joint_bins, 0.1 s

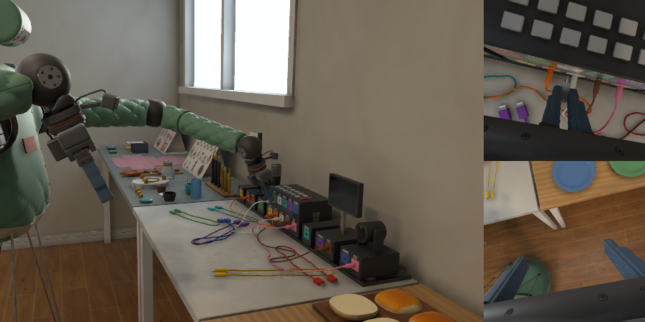R joints 102 116 -80 144 -83 83 -162, 395 -525 353, 41 8 -91, 20 -98 0, 110. L joints 88 46 -99 97 65 -70 70, 894 261 121, 39 8 -92, 21 -98 0, 11. Torso joints 638. Base. Camera 498 -1392 549, 17 97 -17, 99 -17 2

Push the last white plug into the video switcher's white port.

128 128 128 128 128 128 128 255 127 127 128 125 128 129 126 0 129 128 128 128
